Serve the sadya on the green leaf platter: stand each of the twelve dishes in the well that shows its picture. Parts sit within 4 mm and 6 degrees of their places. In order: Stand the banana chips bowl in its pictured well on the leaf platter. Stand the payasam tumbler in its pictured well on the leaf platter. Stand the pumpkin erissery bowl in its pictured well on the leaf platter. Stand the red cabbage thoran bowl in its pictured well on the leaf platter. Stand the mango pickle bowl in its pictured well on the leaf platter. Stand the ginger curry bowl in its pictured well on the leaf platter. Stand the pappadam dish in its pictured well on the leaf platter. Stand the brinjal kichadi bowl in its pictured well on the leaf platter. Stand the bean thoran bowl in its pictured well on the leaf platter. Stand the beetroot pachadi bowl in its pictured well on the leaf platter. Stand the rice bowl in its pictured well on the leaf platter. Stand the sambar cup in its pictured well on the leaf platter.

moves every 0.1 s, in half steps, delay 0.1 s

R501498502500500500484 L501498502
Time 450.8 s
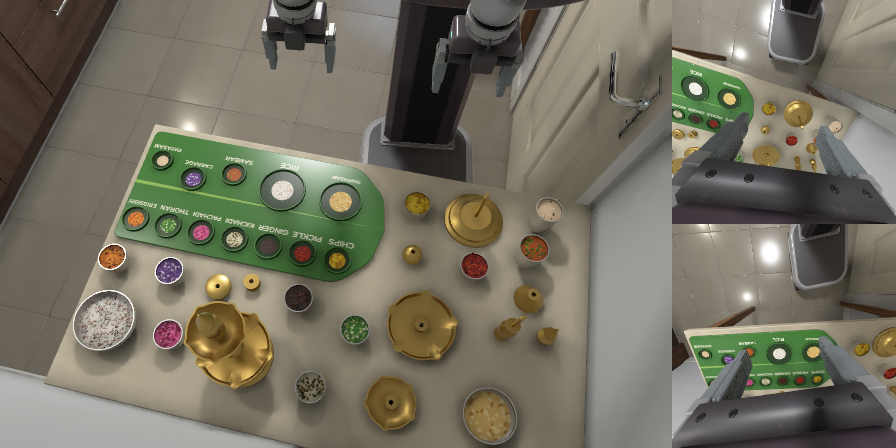C566 R483689418501600501599499489094e498567437 L552673389500600500599500489094e585566425

R510492494500504500500 L512494503
R523480485500510500500 L529486508
R543486470500518500500 L553484512
R563506457498524499500 L574488518
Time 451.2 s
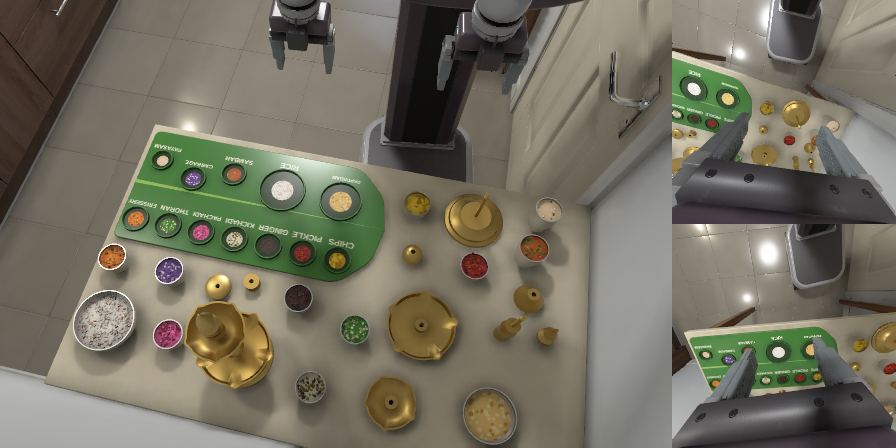C566 R485687415501600501599499484078e500566438 L555672390500600500599500489094e586565426

R575530444498526499500 L588496520
R578548440498528499500 L594502521
R576558440498530499500 L596506522
R575562444499532498500 L598508522
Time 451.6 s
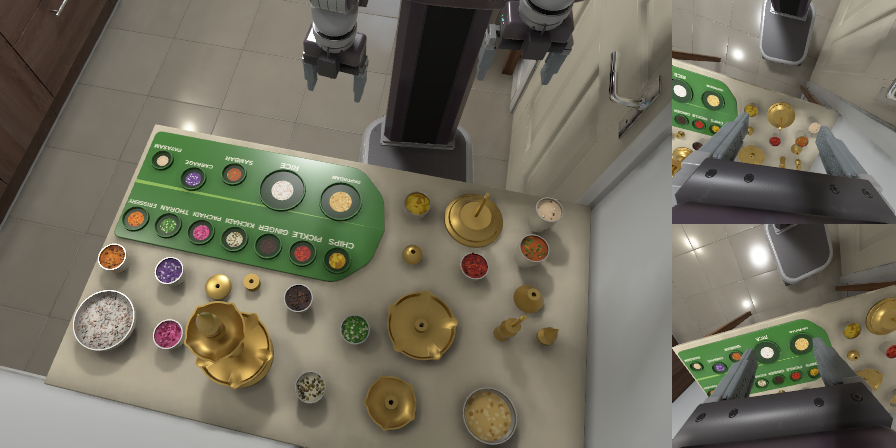C566 R500694404500600501594500466078e506570428 L573671394499600500599501489094e596561431

R575566446499532498500 L597508524
R572568447498532499500 L597508524
R572570449498532499500 L593508525e538496521
R570570448496532499500 L585506521
